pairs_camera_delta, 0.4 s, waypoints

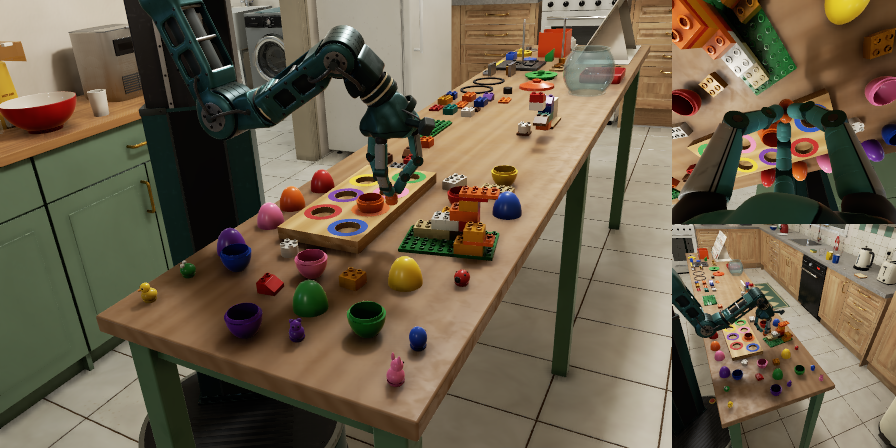R 97 -67 1045, 8 91 41, -99 11 -5, 10, tips 0 -10 152, 12 7 152, -15 9 152. Base. Camera 487, -8 -91 -41

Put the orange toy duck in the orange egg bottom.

position x=-31 y=-30 z=+73 rotation rx=-0.7 ry=-11.6 rz=-5.0 grip=-10 thumb thumb_x=+0 thumb_y=+3 thumb_z=-1 index index_x=-4 index_y=-2 index_z=-2 middle middle_x=+4 middle_y=-2 middle_z=-2 | base forward=+0 left=+0 turn_left=+0.0
